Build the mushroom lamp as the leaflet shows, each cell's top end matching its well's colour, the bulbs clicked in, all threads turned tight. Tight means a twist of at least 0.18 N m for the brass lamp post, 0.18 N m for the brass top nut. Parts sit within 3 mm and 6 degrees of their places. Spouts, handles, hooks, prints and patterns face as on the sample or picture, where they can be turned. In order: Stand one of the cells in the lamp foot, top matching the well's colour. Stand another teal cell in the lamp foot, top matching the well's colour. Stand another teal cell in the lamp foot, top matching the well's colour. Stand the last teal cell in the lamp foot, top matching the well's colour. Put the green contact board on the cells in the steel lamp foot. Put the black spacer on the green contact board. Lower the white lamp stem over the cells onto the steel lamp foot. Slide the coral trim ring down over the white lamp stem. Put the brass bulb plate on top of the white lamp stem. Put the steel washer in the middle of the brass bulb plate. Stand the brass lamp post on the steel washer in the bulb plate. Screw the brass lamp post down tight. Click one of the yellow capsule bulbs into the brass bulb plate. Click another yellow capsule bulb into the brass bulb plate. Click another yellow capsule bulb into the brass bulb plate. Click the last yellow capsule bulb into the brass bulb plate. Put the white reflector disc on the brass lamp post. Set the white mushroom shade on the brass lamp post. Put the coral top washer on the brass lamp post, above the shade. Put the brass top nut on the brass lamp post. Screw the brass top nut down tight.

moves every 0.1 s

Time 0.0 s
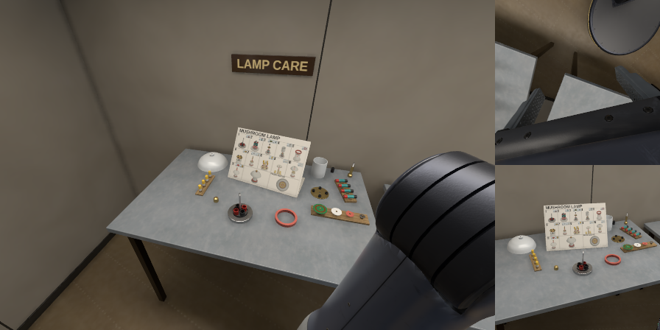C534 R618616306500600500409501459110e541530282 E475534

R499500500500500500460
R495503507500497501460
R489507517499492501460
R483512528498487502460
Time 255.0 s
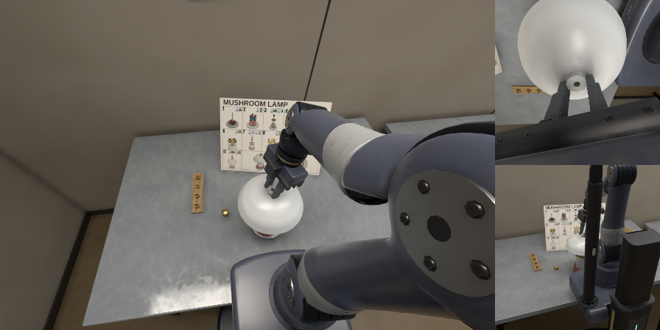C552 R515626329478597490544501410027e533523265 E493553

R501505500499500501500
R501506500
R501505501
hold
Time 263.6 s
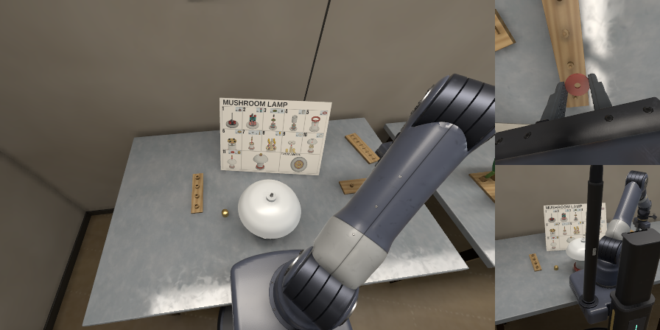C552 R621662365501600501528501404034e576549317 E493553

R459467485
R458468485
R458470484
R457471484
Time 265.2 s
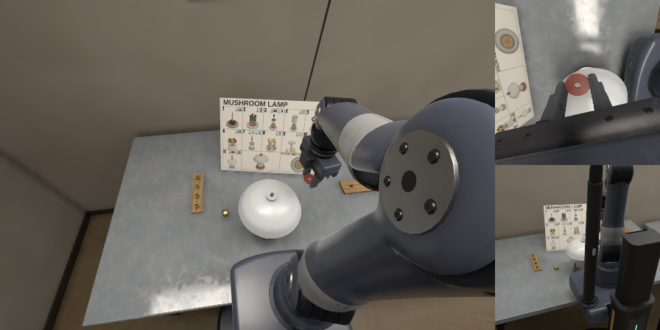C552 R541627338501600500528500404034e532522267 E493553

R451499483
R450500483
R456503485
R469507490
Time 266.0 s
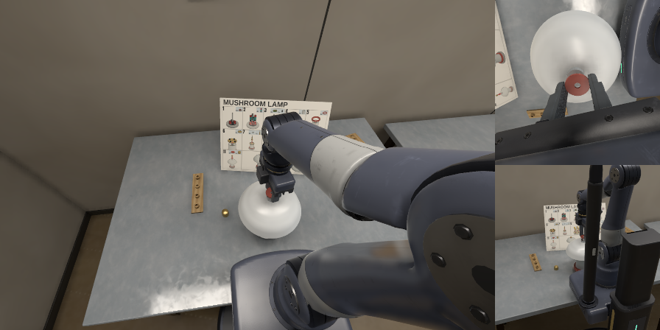C552 R516629329500600500528500404034e535523262 E493553

hold
R500501501
R500505501
R500507501
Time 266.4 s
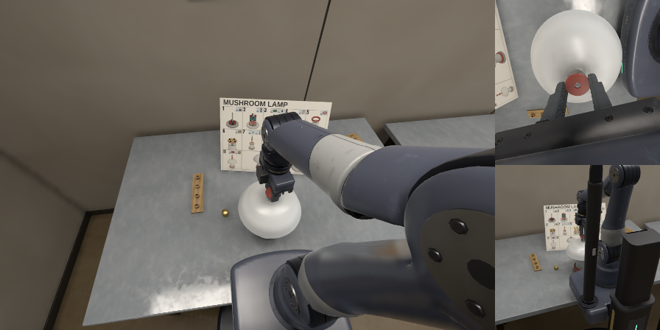C552 R516630329500600500528500404034e535523263 E493553

R501506500
R501505500
hold
hold
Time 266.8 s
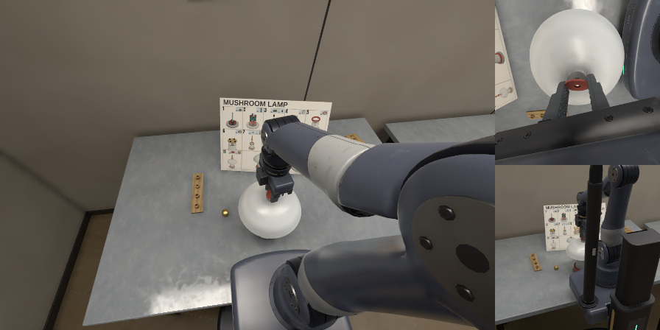C552 R516631330500600500528500404023e535523264 E493553

hold
hold
R501503499
R501505499
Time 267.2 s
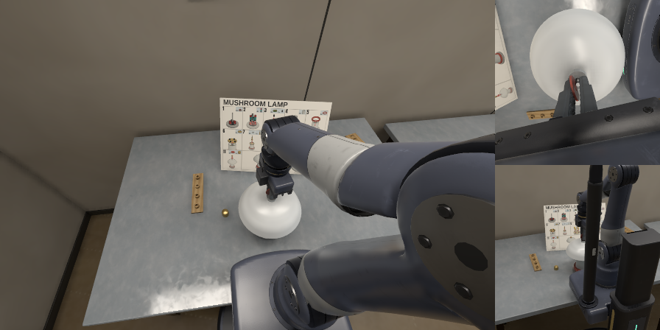C552 R516631330500600500528500404010e535523264 E493553

R501508499
R501510499
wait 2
R501510499
hold
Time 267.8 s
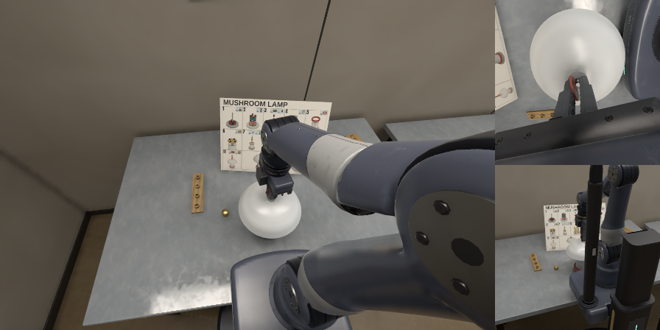C552 R516632330500600500528500404010e535523265 E493553

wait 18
R500507499
R500505499
R499502499
R499501499
R499500499
hold
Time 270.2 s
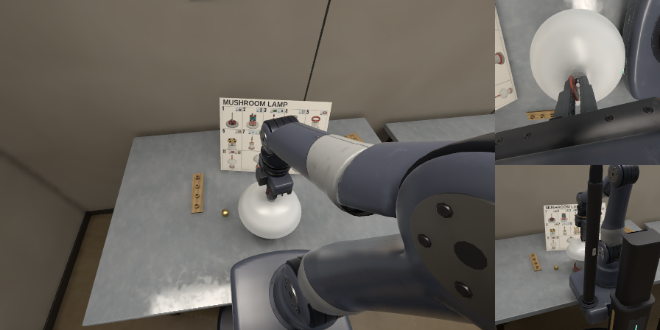C552 R516632330500600500528500404010e535523264 E493553

hold
R499500499500500501509
hold
R499498499
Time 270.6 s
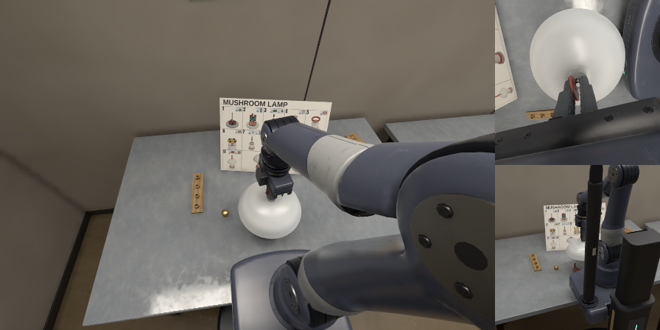C552 R515632330500600500528500404010e535523264 E493553

R499496499
R499495499
R500494500
R500494500
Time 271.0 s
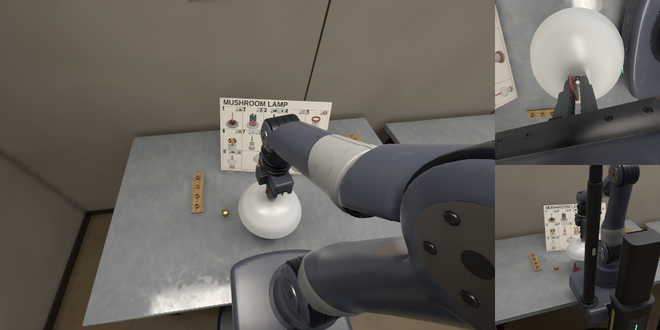C552 R515630329499600500528500404010e535523263 E493553

R501494500
hold
R500497500
R500499501500500500497
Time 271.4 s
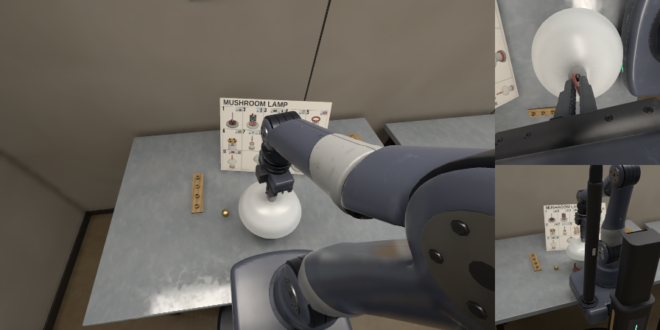C552 R515629330499600500528500404009e535523262 E493553

hold
hold
R501500500500500500500
hold
hold
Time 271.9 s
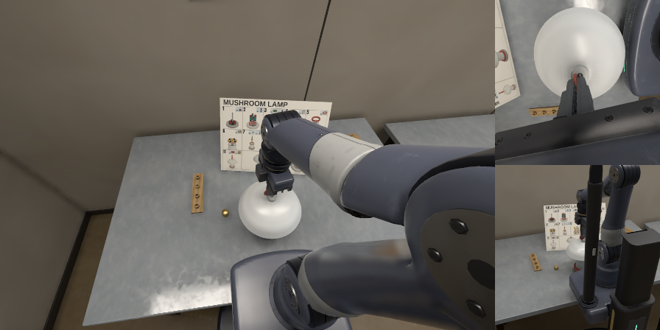C552 R515628330499600501528501404003e535523262 E493553

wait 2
R500493499500500500497
R500486499
R498483500500501500500
R493486500501502500506
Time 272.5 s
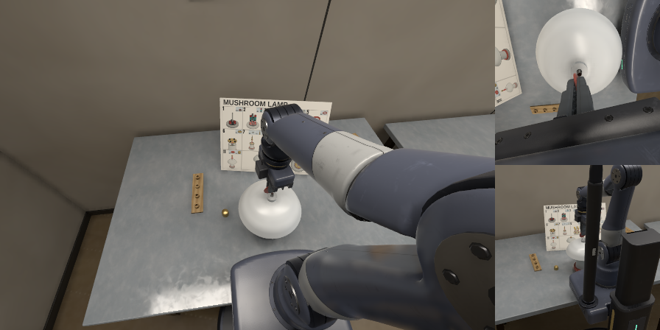C552 R515624330499600501528501404002e536523259 E493553

R478498500504506499500
R463512500507510499500
R455522500508511499500
R454526499508512500500
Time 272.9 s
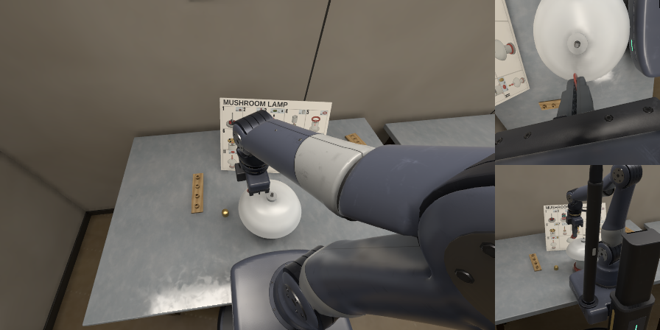C552 R501627330502600509516509402003e537523264 E493553

R456530499508511500500
R458534500508511501500
R462537500507510501500
R464540500507509501500
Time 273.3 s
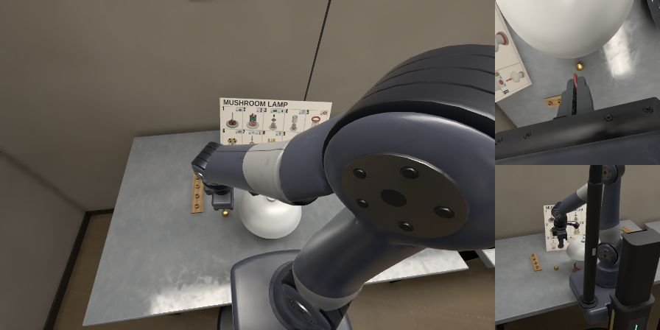C552 R483641330505598520500520402003e524523279 E493553

R466542500507509502500
R467543499506508502500
R469543499506508502500
R470544500506508502500
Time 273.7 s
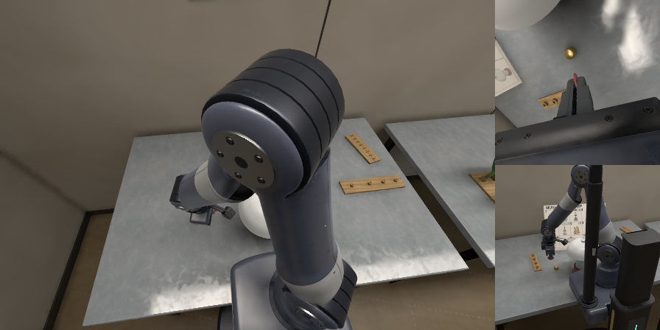C552 R468660330506596528487529405003e501531290 E493553

R476542499505506501500
R483539499503504501500
R491532500
R498523500501501501500
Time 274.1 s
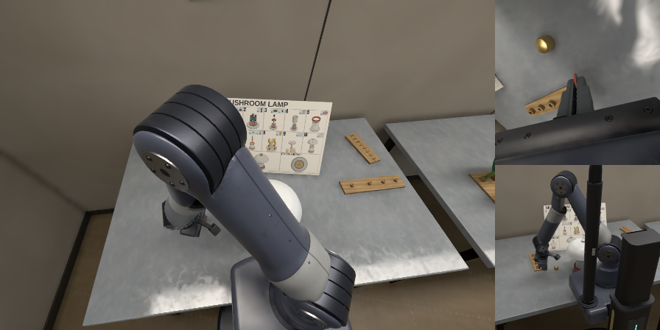C552 R460677330507594532481533408003e483542296 E493553

R501516500
R501510500
R501504500
R501501500
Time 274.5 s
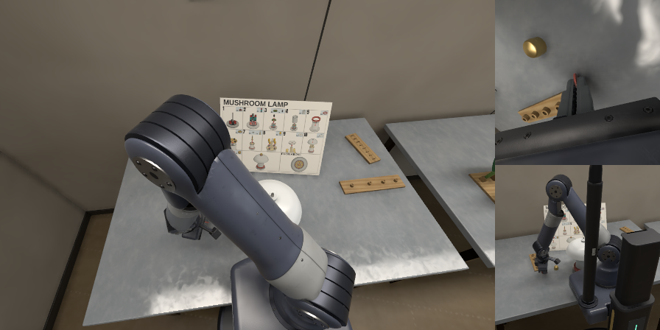C552 R460682329507594533480534408003e479546298 E493553

hold
R501500500
R501500500500500500540
R501500500500500500540
R501500500500500500540
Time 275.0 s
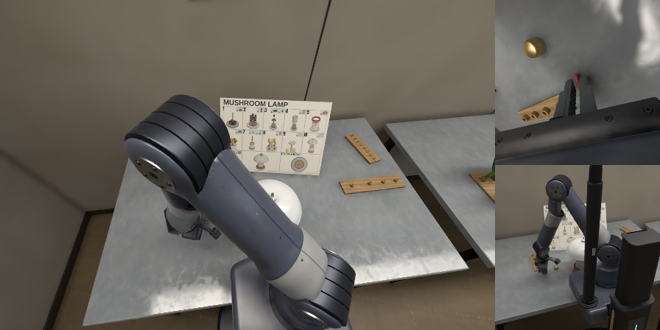C552 R460682329507594533480534408013e479546298 E493553

R501499500500500500537
hold
hold
hold
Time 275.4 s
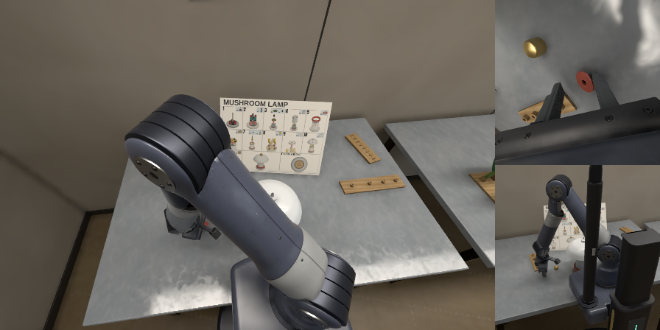C552 R460682330507594533480534408049e479546298 E493553

hold
hold
R500500498
R500500495
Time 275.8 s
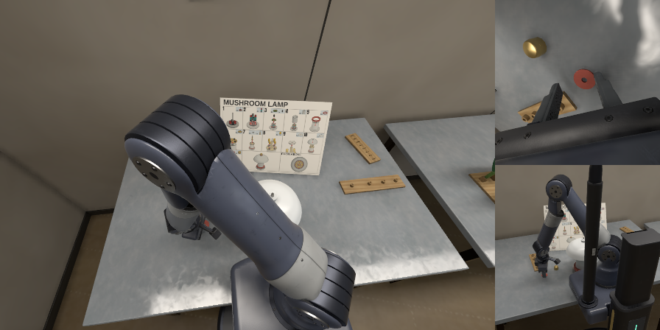C552 R460682329507594533480534408050e479546298 E493553

R500500494
R500499495
R500499495
R500499494
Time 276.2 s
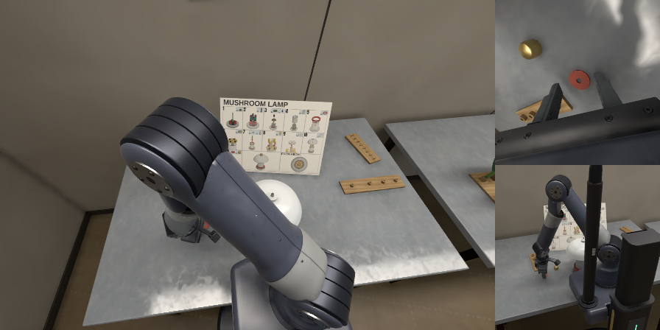C552 R460682327507594533480534408050e478546296 E493553

R500500495498500501500
R500501497495500501500
R501501500490500502500
R502501501486500503500
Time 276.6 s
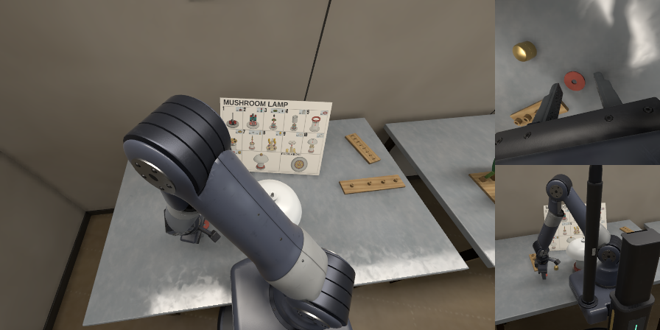C552 R460682326506596526480526406050e480545298 E493553

R502501502484501503500
R501501502484500504500
R500501502487500504500
R501500501490500502500
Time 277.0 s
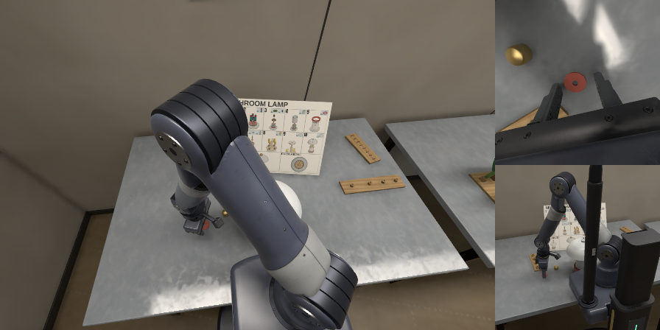C552 R460683327501600504478504403050e485545306 E493553

R500500500495499501500
hold
hold
hold
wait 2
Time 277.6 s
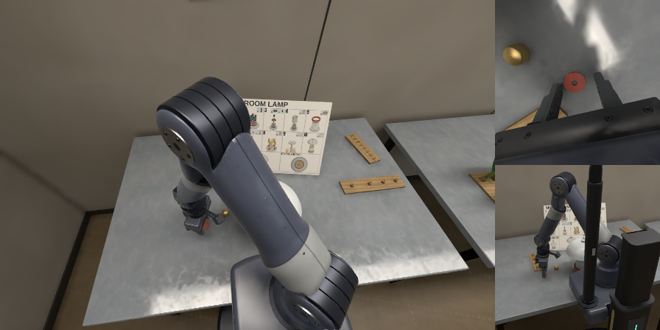C552 R460683327500600500479500402050e485546307 E493553

R502499500
R503500500
R502500500
hold
hold
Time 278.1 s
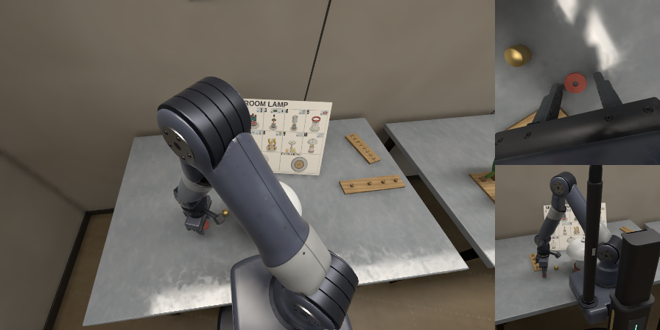C552 R460683327500600500479500402050e485545307 E493553

R500502502
R500505504
R500507503
R500507501
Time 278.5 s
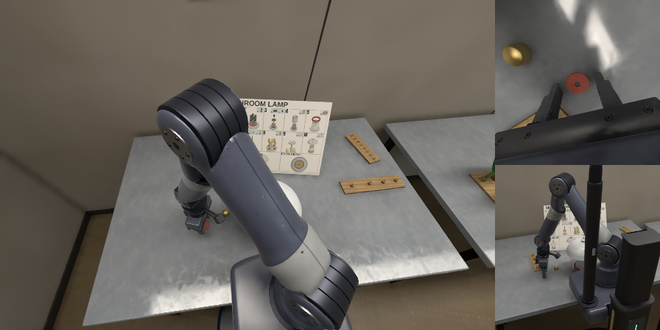C552 R460685328500600500479500402050e484547309 E493553

hold
R501501500
hold
hold
R501501500499500500460
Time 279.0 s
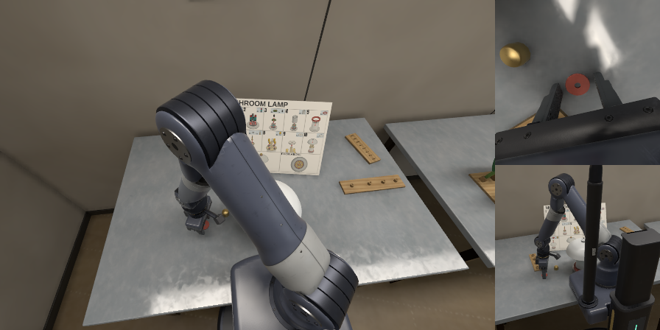C552 R460686328500600500479500402050e483548309 E493553

R501501500499500500460
R501501500500500500460
R500501498500500500460
hold
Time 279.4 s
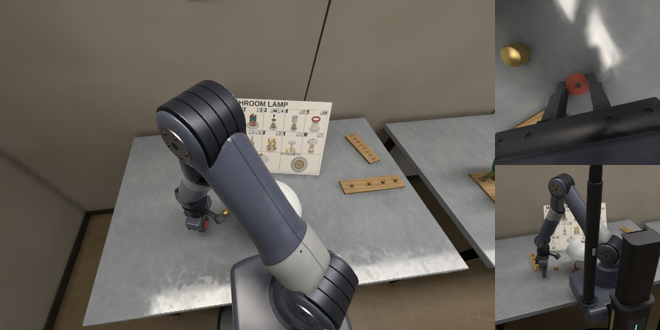C552 R460686329500600500479500402032e483548309 E493553

R501501499
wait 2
R502496499
R503487499
R507475500
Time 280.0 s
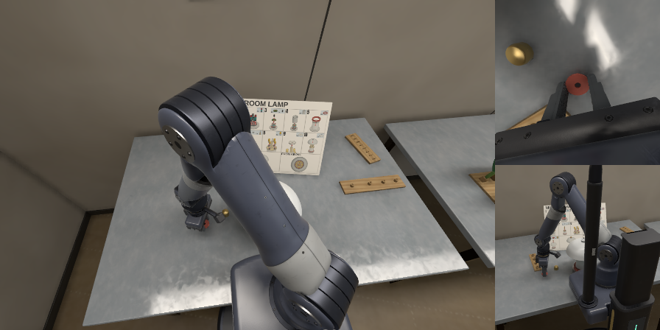C552 R460682328500600500479500402032e485546308 E493553

R516463500
R523456500
R526453501
R526454501
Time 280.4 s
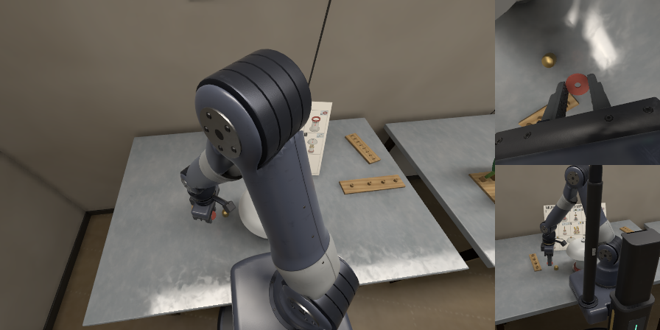C552 R470663329499600500479500402032e500534300 E493553

R528453500500501500500
R530454500
R531456501
R533458501
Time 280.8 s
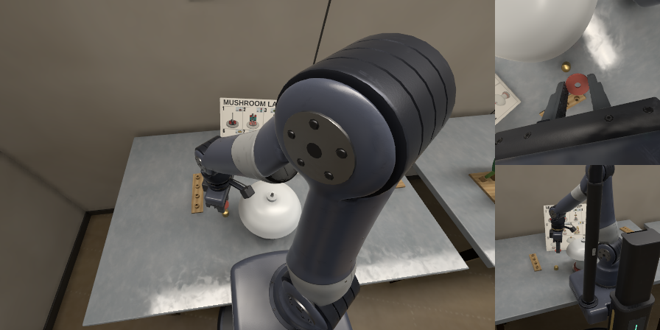C552 R482644329499600500478500403032e519525286 E493553

R536459501
R539465501500501499500
R543470501
R547477501
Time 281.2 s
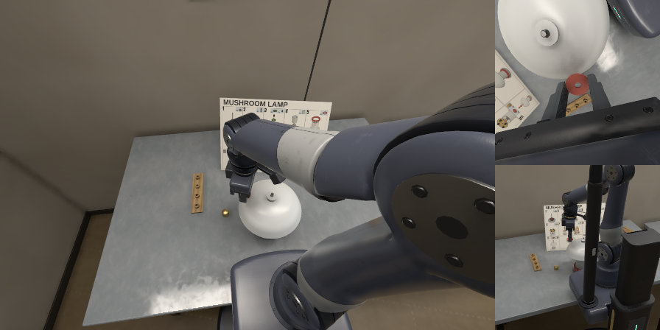C552 R500629329499600500477500403032e533522270 E493553

R551485502
R544494502500501499500
R532503501
R519506501
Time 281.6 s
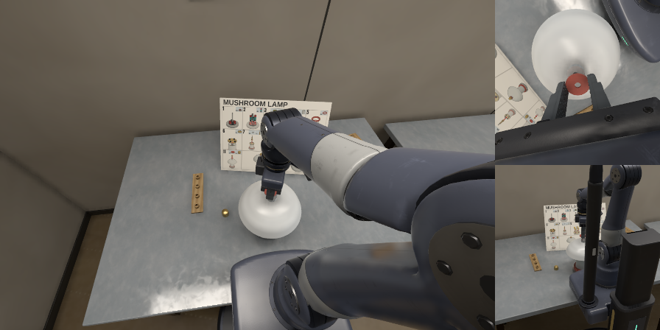C552 R516627330499600500476500403032e536523261 E493553

hold
hold
hold
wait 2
R500501501
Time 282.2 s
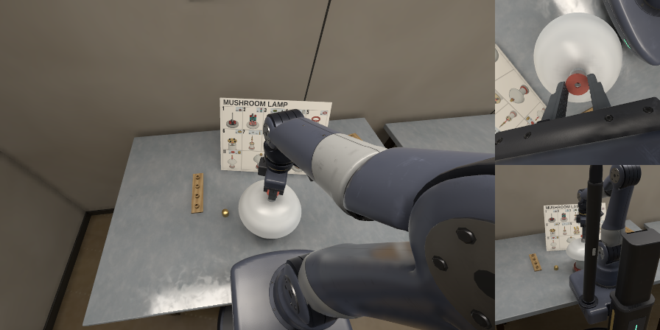C552 R517628330500600500476500403032e535523261 E493553

hold
hold
hold
R501502499
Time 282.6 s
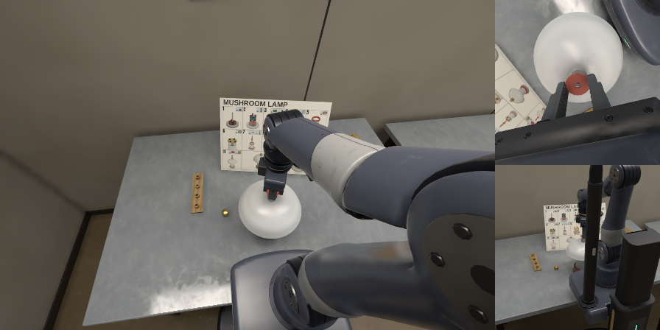C552 R517628330500600500476500403032e535523261 E493553

R501505499
R501504499
hold
hold
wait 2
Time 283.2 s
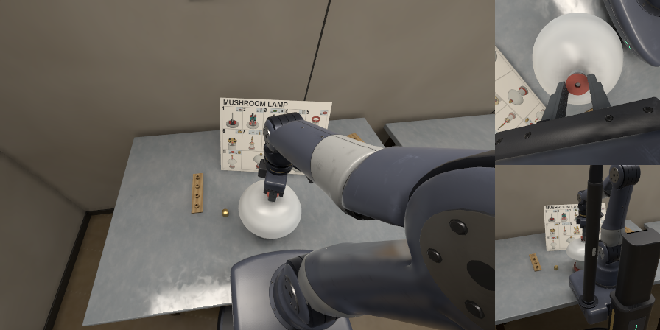C552 R517629330500600500476500403032e535523262 E493553

R499500500
R499501500
R500502500
hold
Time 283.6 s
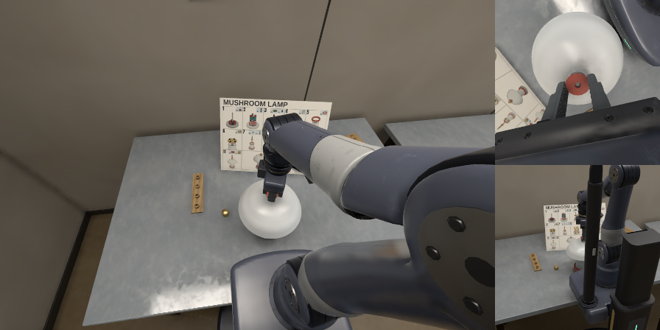C552 R517630329500600500476500403032e535523262 E493553

hold
hold
R501503500
R501506500
R500507500
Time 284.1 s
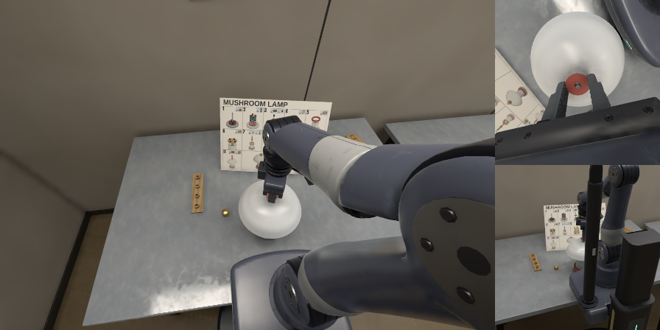C552 R517632330500600500476500403032e535523263 E493553

R500506500
hold
R501501500
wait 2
R501501500500500500512
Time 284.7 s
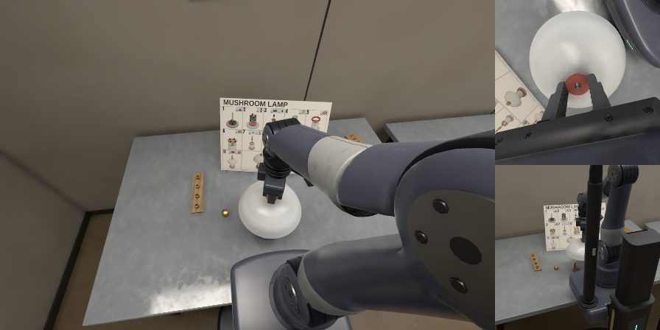C552 R517633330500600500476500403032e535523264 E493553

hold
hold
hold
R500495500
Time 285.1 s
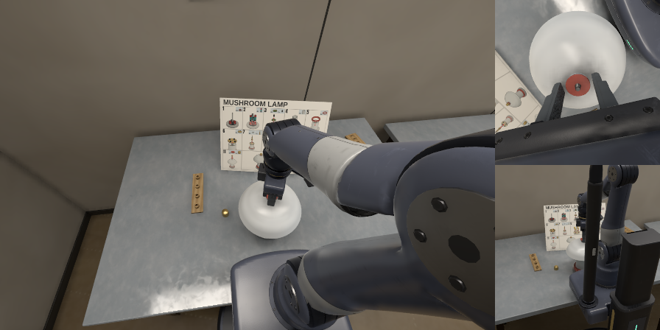C552 R517633329500600500476500403044e534523265 E493553

R500486500
R493485505500502500500
R481491515500507500500
R470501523500511500500
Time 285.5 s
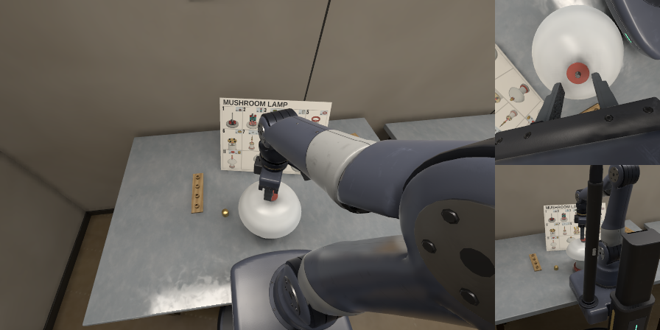C552 R513628332500600500472500404044e534523265 E493553

R464508527500513500500
R462515525500515500500
R462521522500516501500
R464527517500516501500
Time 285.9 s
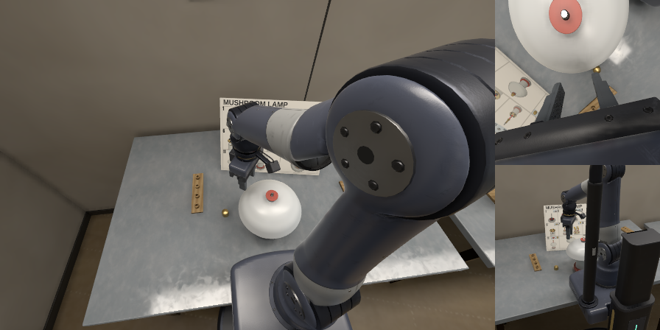C552 R497634343500600500452500412044e526524283 E493553

R468533510500516501500
R472539503501516501500
R477543496501515500500
R482545491500514500500
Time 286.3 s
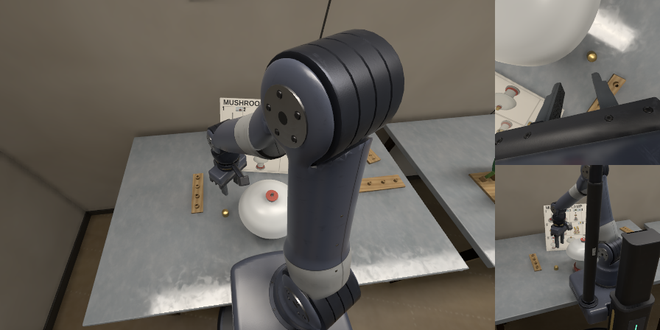C552 R484651345500600500433500426044e515529298 E493553

R485545488500514501500
R488541488500512501500
R491533489500509501500
R495522492500506500500
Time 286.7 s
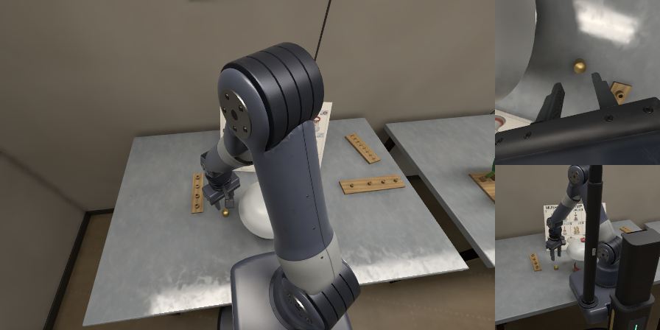C552 R478668340500600500421500439044e504536307 E493553

R499509497
hold
hold
hold
R501499499
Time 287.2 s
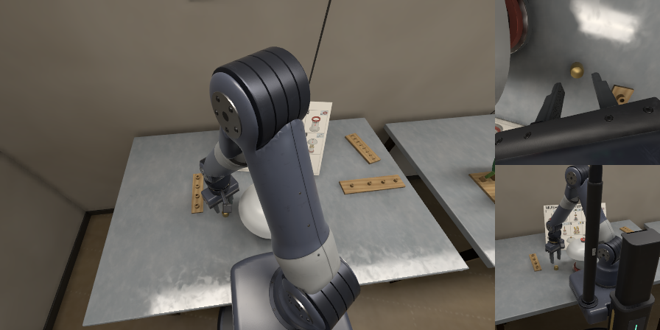C552 R478671339500600500419500441044e502537309 E493553

hold
R501499498
hold
R501499499
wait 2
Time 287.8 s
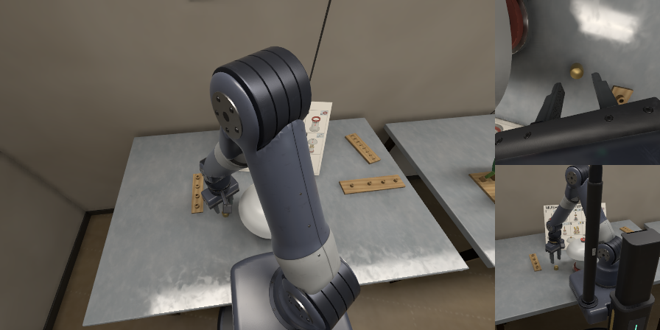C552 R478671339500600500420500441044e502537308 E493553

R502510500
R502521500
R502527500
R501527500501501501500
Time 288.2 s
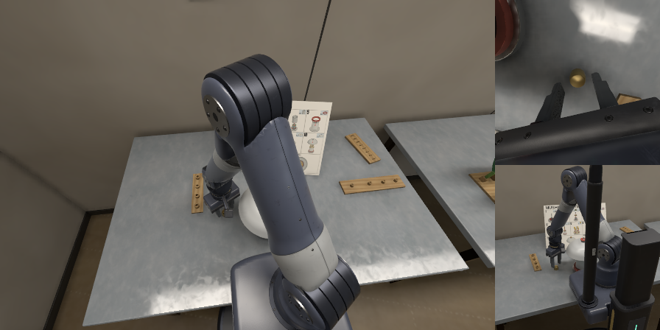C552 R478680339500600500419500441044e499541313 E493553

R501521499
R501515499500500500500
R501507500
hold
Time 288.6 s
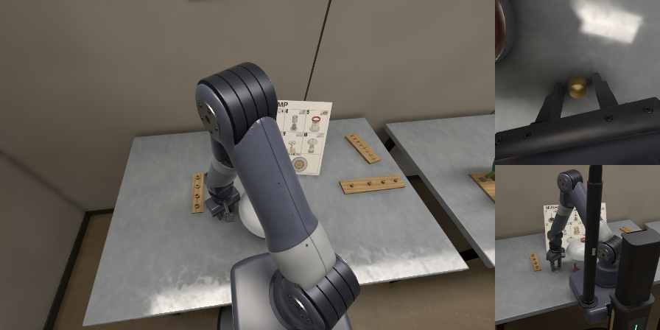C552 R478685339500600500419500441044e495546318 E493553

hold
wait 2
R501499499500500500460
R501499499500500500460
R500500499500500500460
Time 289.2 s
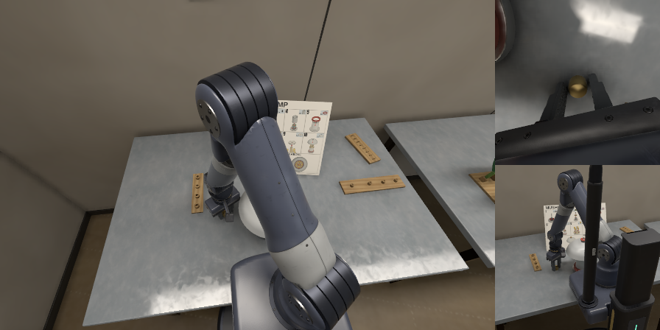C552 R478685339500600500419500441031e495546318 E493553

R500500500
hold
R501500500
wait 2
R501495500
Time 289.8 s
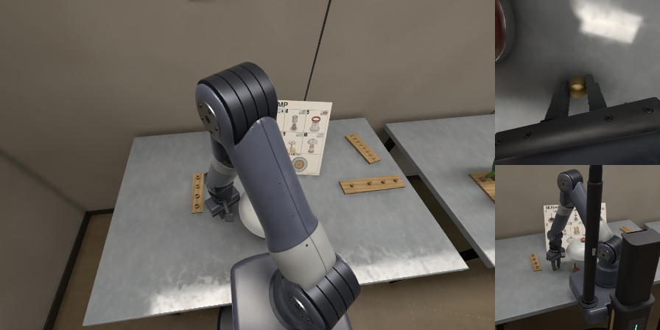C552 R478685339500600500419500441026e495546318 E493553

R501487501
R502476503500497501500
R505464508500493500500
R508456513500489500500
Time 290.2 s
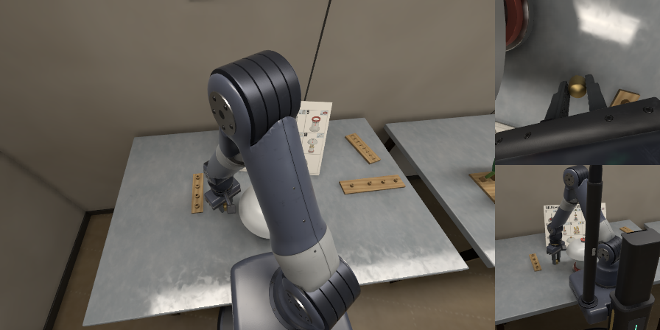C552 R480673342500600500424500435026e501539312 E493553

R510454516500485500500
R512455515500483500500
R514456513500483500500
R516459510500483500500
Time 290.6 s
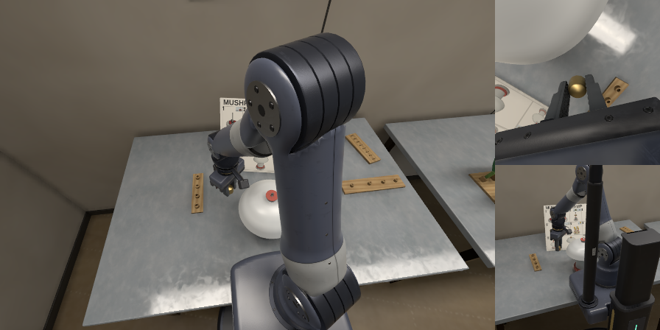C552 R485654348499600500442500419026e512531302 E493553

R519461506500483500500
R521463501500482500500
R523465496500482500500
R525469491500483499500
